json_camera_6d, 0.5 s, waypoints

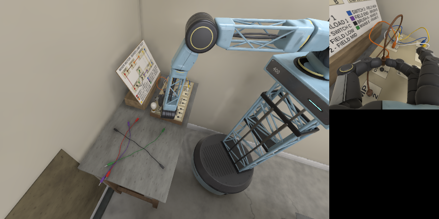R 6 -109 1133, -5 -45 89, 100 -10 0, 7, tips 0 -18 158, 30 95 176, 0 12 161, -30 94 177. Base. Camera 1732, 6 -61 -79
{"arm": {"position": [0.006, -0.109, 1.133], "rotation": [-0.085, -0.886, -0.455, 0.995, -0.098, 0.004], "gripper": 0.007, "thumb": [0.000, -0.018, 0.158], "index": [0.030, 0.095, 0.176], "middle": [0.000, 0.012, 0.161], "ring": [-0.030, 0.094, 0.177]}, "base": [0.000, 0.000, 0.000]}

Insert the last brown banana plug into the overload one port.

{"arm": {"position": [0.005, -0.100, 1.142], "rotation": [-0.086, -0.887, -0.455, 0.995, -0.099, 0.005], "gripper": 0.000, "thumb": [0.000, -0.014, 0.156], "index": [0.030, 0.095, 0.176], "middle": [0.000, 0.005, 0.157], "ring": [-0.030, 0.094, 0.176]}, "base": [0.000, 0.000, 0.000]}
